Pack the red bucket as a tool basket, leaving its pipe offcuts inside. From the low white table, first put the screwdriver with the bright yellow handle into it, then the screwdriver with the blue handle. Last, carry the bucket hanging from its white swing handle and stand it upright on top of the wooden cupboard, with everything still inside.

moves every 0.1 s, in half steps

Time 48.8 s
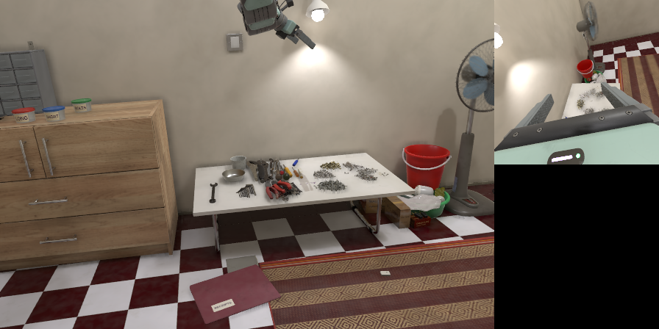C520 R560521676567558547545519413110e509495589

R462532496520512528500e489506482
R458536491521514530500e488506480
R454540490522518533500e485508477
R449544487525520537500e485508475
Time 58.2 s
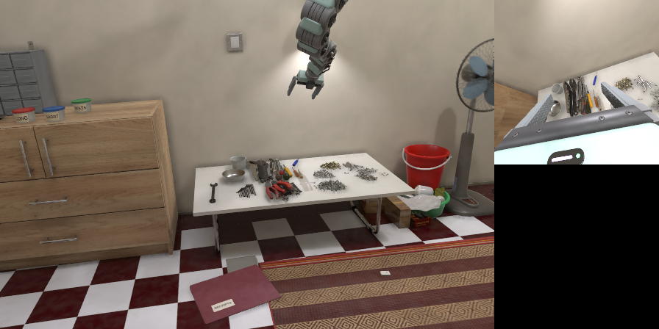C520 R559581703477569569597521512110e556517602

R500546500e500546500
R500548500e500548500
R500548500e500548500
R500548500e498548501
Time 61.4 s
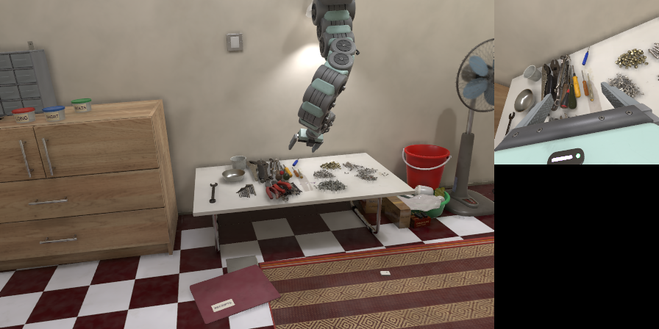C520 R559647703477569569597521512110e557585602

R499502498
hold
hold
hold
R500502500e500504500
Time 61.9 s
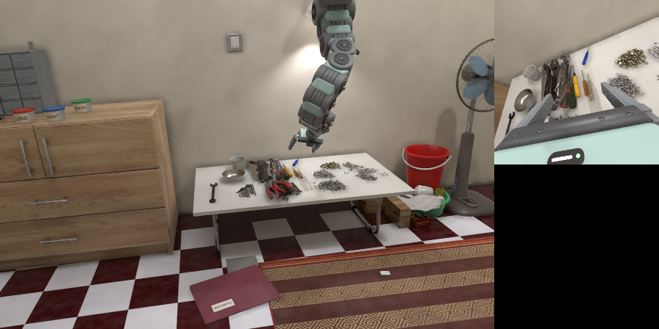C520 R559647703477569569597521512110e557585601

R500512500e500510500
R500524500e502524499
R500528500e500530500
R498522501e500522500
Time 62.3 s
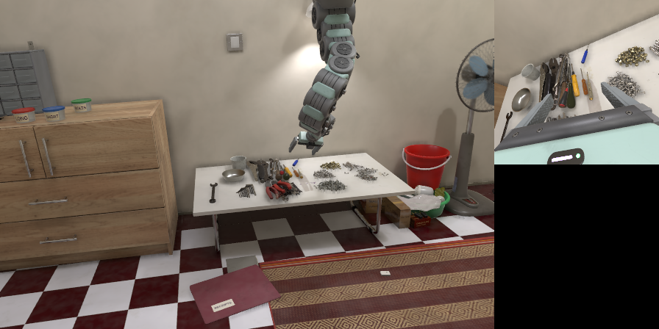C520 R559651703477569569597521512110e557589601

hold
hold
hold
hold
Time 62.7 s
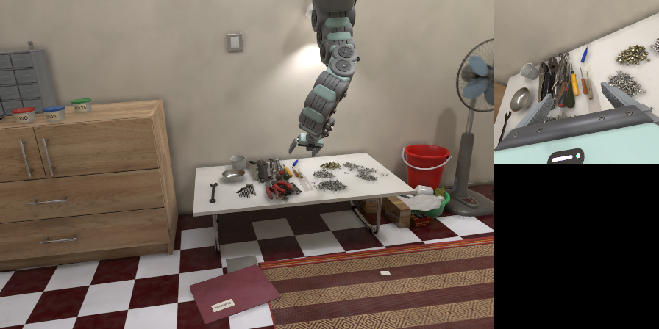C520 R559652703477569569597521512110e557590601

hold
R495512514499500504460
R488526526500500506460
R483532536500500508460
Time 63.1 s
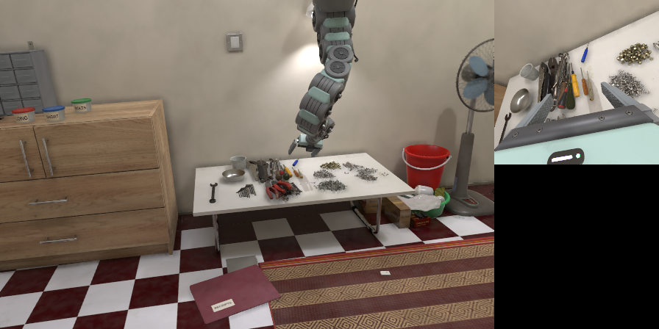C520 R558655706475568569597523511110e555593605

R485532535498498509500
R489532534498498509460e507532542
R487534537498500509460e512530536
R489534534498500509460
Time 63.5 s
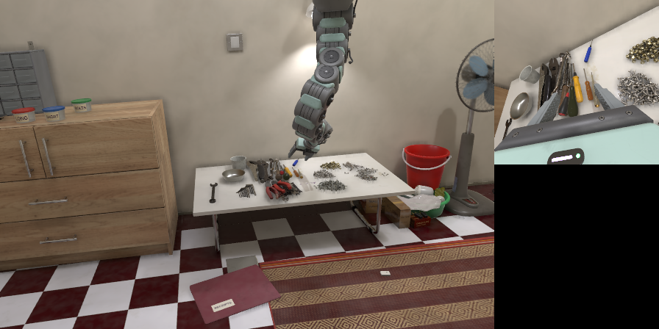C520 R555662713471567568595529512075e555599613

R486534533498500509460
R487532537498500509466
R485534535496498509500
R486534533498498507500
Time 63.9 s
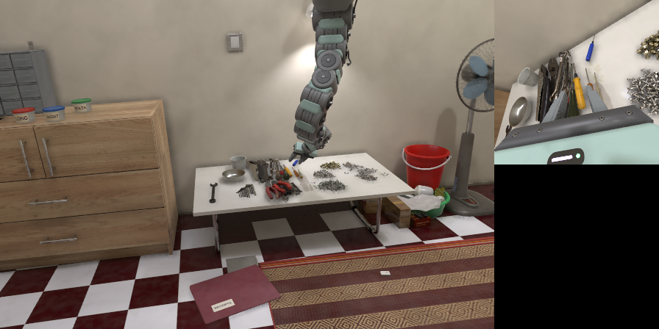C520 R552670721466566567593536512039e558605622

R489532534498500507500
R486534531498500509500
R488532532500500506500
R490528525499500504500
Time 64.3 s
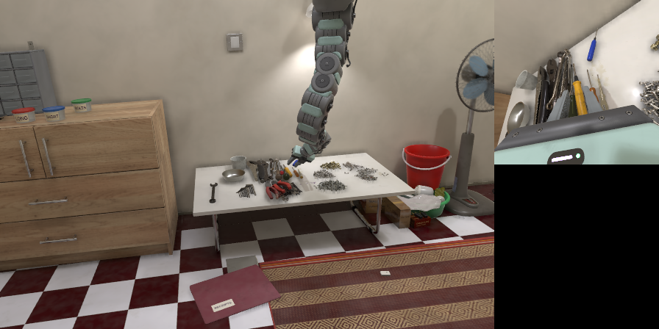C520 R549677728462564567591541512032e560609629

R490522515
R488520508e507508511
R488518508
R492516508500500500500
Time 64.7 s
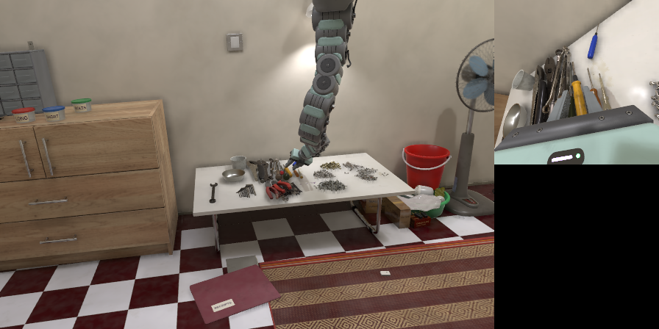C520 R547681730461564566590542512032e562611633

R492518508
R489520507
R488520503
hold
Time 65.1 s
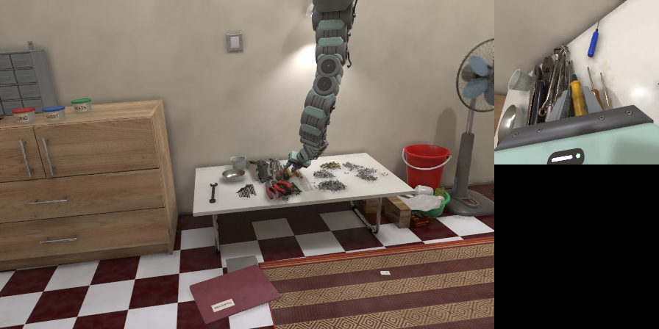C520 R545685732461564566590542512032e562613635

R498504501
R500502500500500500468
hold
R499502498
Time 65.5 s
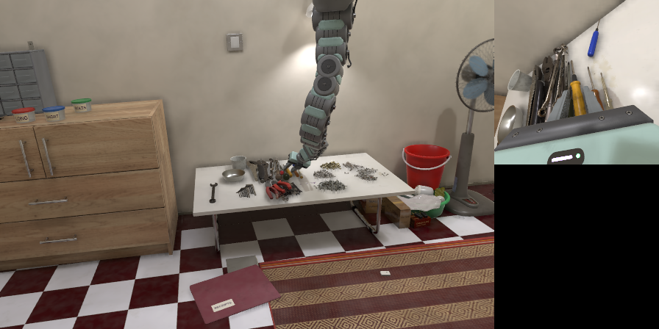C520 R545685733461564567590543512032e562613635

hold
hold
hold
hold
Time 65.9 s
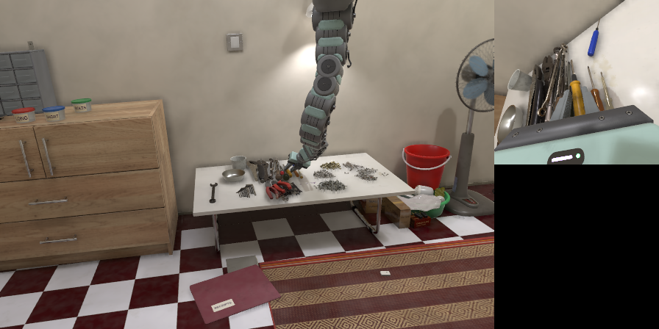C520 R545685732461564566590543512025e562613635

hold
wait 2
R509480504
R520460505499500498500
R532448504499498496500
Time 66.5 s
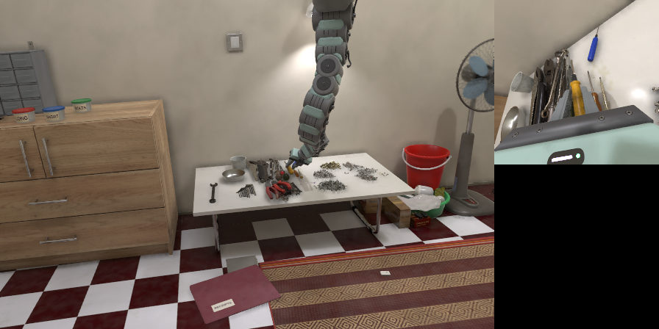C520 R547680733462565566590541511025e561611635

R543448497498496494500
R566448490494492487500e529486498
R588454486492488479500
R600460485491482474500
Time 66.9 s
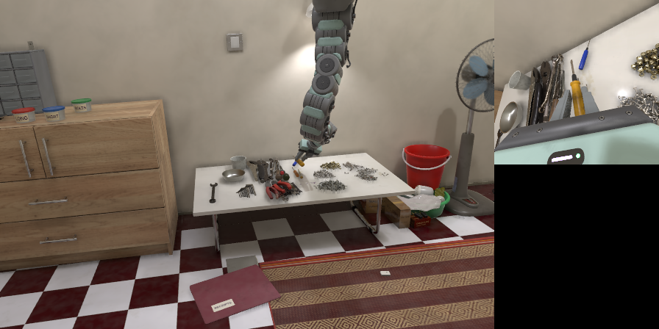C520 R562670730466572561594531516025e566608634

R601468483490480472500
R597480484490480470500e566492515
R590494481490480470500e566494515
R585500483490482470500e560494515
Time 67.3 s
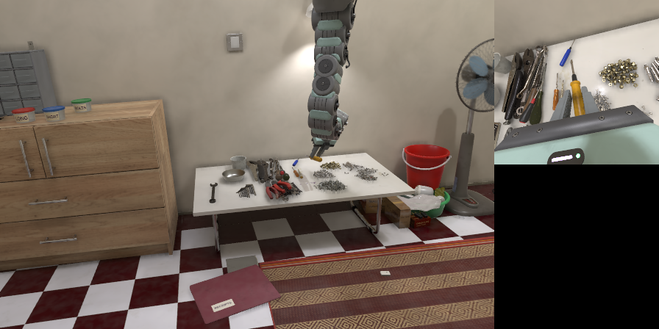C520 R582666726474582551595513528025e579606637

R577502485490484470500e553492512
R559502488491486475500
R541502491493490483500
R522502496
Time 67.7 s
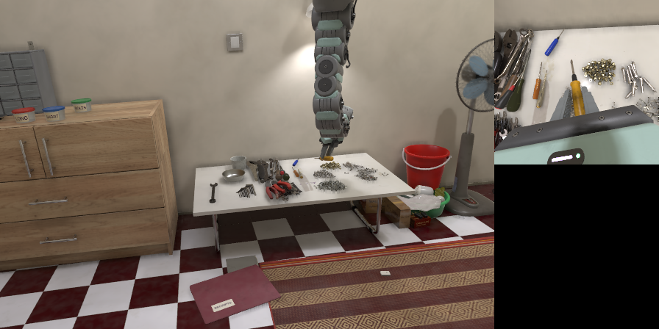C520 R593667723483588544593500536025e587605639

R508500500
hold
hold
R500500500500498500500
hold
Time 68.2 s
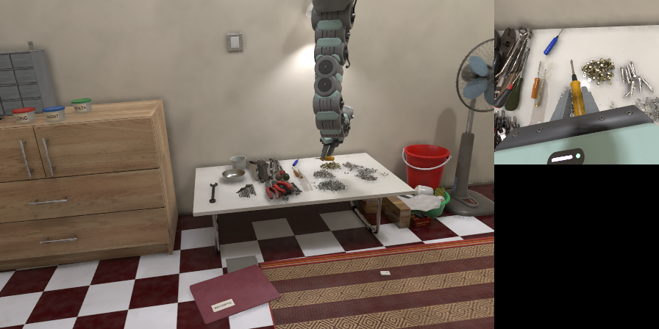C520 R594667723483588544593500536025e588605639

hold
B500499500
B501493500
B503485500
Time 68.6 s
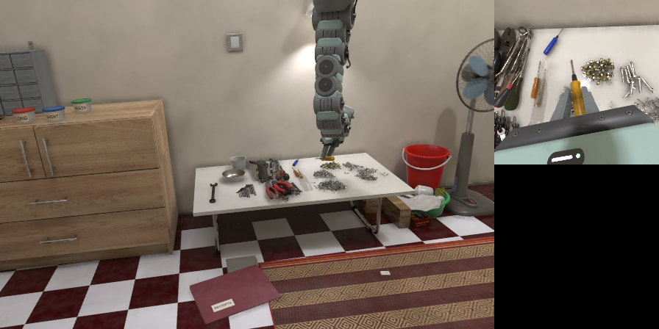C520 R595667724483588544593500536025e589605639

B505477500
B506469500
B507462500
B509456500
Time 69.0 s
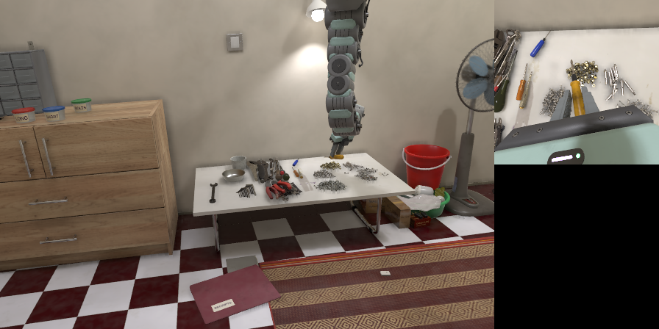C520 R609667728483588544593500536025e602605643

B510450500
B511445500
B512440500
B513437499
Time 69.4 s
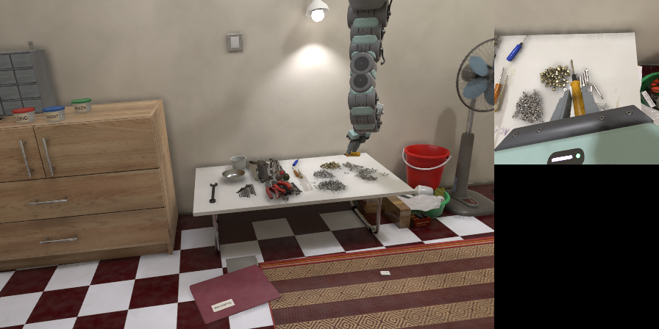C520 R634667735483588544593500536025e625605650

B513434499
B514432500
B514431500
B514431500
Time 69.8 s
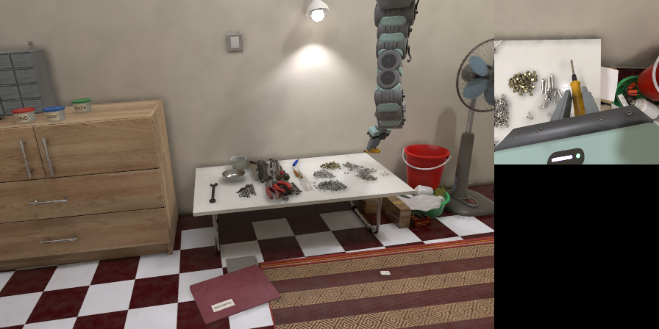C520 R663667744483588544593500536025e654605659

B513432500
B513434500
B513436500
B512439500
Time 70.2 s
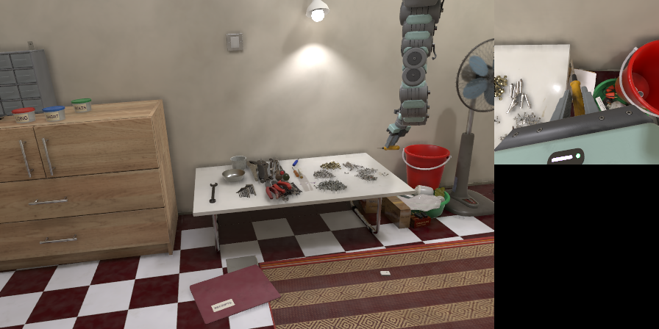C520 R691667753483588544593500536025e682605668

B511444500
B510449500
B509455500
B508461500
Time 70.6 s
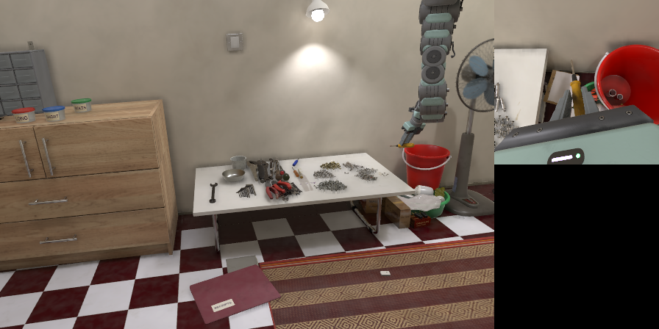C520 R713667759483588544593500536025e705605674

B506468499
B503475499
B501483500
B500490501
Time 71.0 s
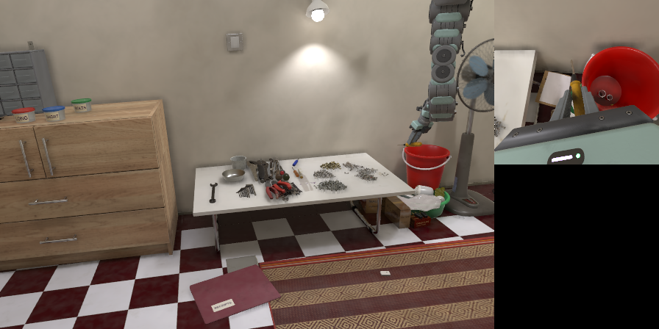C520 R723667761483588544593500536025e716605677

hold
hold
hold
hold
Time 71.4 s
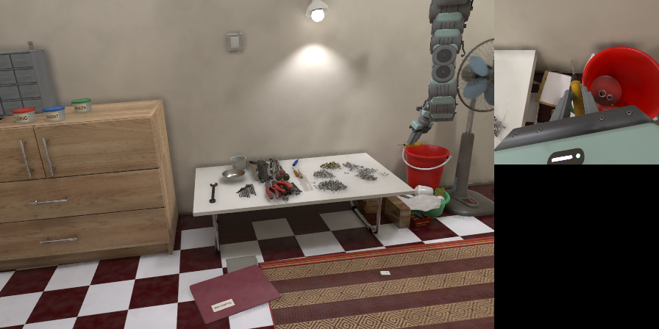C520 R722667761483588544593500536025e717605677

hold
hold
hold
R515500500500496492500
R532500502500492484500
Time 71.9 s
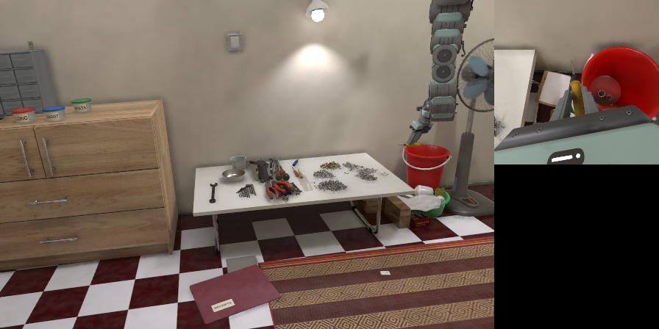C520 R723667761485589543593498537025e717604677

R551502503501488475500
R561502504500486471500
R568506504499484467500e539494500
R566510507499482467500e544494500
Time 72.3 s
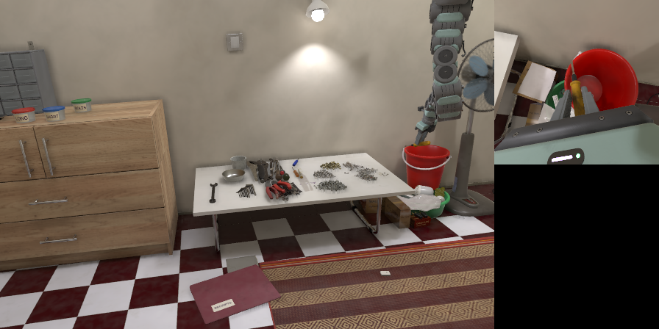C520 R735667762498591542586480546025e724604677

R559520511496476470500
R549532513493472475500
R538548519489470482500
R527558524487468489500
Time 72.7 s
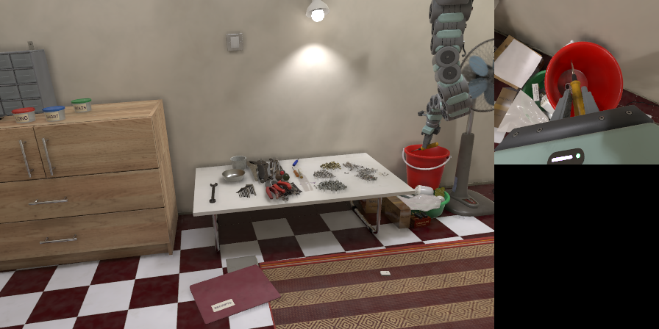C520 R746675765506592538571469563025e733603682

R519562526485466492500
R513566523484466494500
R510568522482466497500
R512568522482466497500
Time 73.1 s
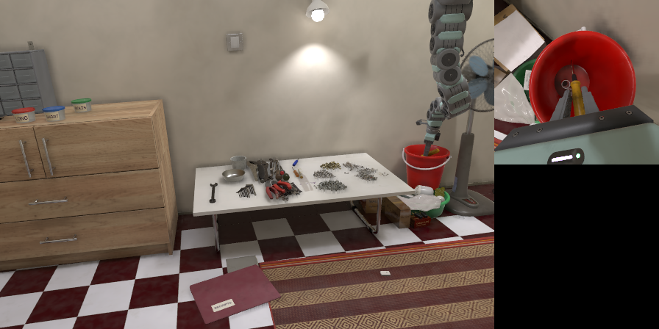C520 R750689770502596528552475582025e739604696

R511568526487468491500
R509574525491470488500
R502574522498474484500
R501568520503478482500
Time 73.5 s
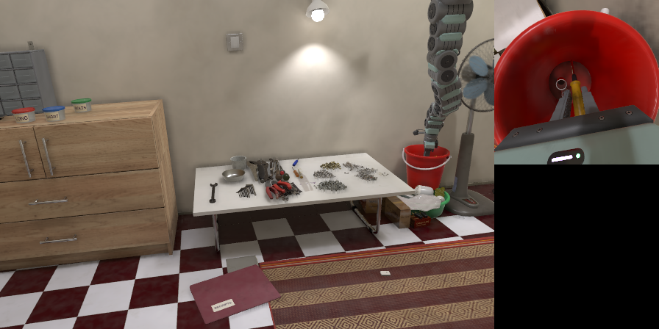C520 R752704776503597522531478593025e738606712

R501558512506486484500
R500544506506492490500
R499534504
R500528500
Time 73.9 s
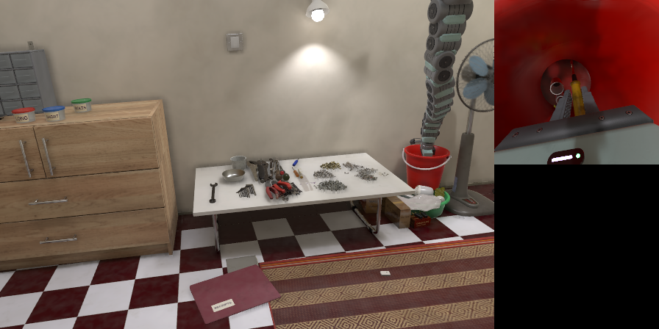C520 R752715778508596526522473594025e732608718

R500516500
hold
hold
R500500500
hold
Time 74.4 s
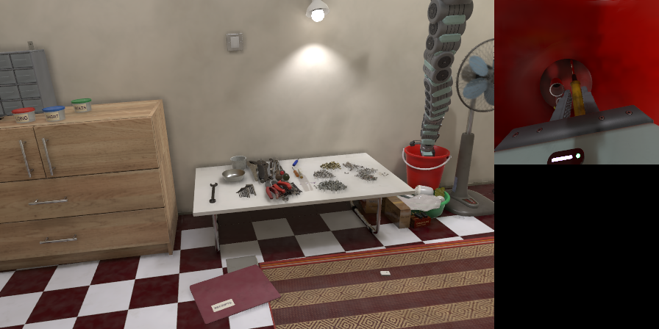C520 R752717778509596526522473594025e732608720

hold
R499500498500500500515
R499496498
R500476500
R501450502498500501500
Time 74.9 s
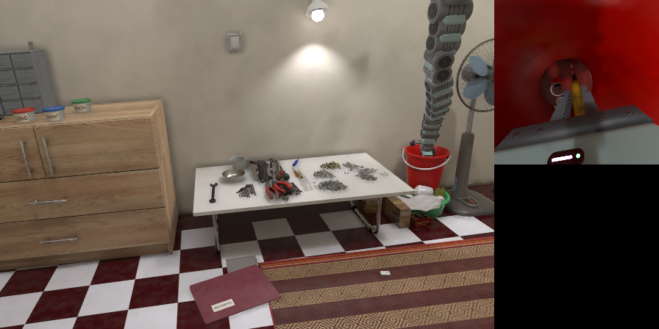C520 R752715778509596526522473594027e732608718

R502424499494496502500e534478464
R499404498490492503500e542466472
R488394503492486502500e540460479
R476396504497482503497
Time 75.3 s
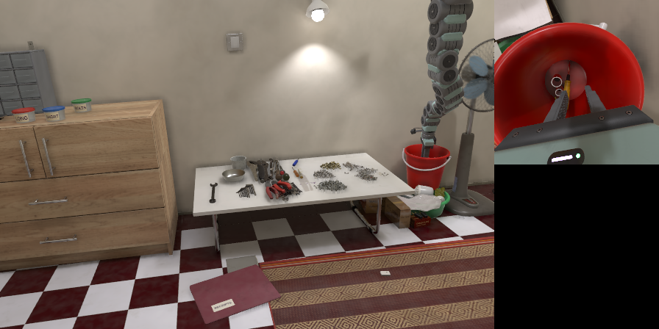C520 R751696778507597522517477596040e739603711

R458408507506476500500
R447422510514472498500
R432434510519470495500
R423444507519470493500
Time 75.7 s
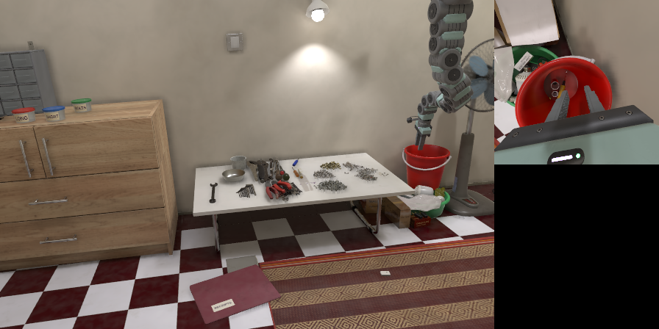C520 R740678780504595532498469595037e741598703

R410458498515470488500
R400468490510468485500
R392478484505470482500e459502486
R393486480503472481500e454504498
